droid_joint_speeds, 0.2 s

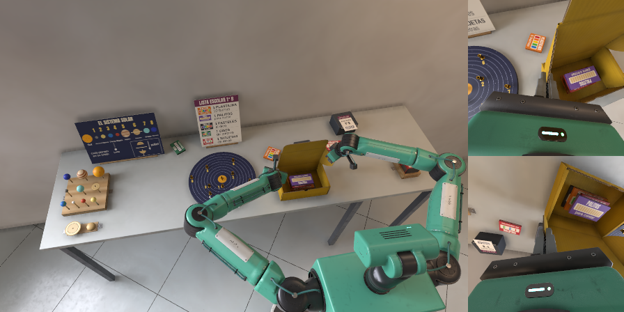R joints 99 35 -97 97 -96 76 36, 669 -137 186, 29 7 -95, -43 90 -7, 2. L joints 101 45 -109 113 51 -47 58, 665 139 166, 65 -29 -70, -46 -88 -6, 2. Torso joints 639. Base. Camera -96 427 1414, 58 -6 -81, -16 -99 -4

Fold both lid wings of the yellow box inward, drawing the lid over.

[0.02, -0.02, -0.07, 0.26, -0.35, -0.02, 1.04, 1.00, -0.24, -0.18, 0.17, 0.23, -0.80, -0.73, 1.17, 1.00, 0.000, 0.000, 0.000, 0.00]
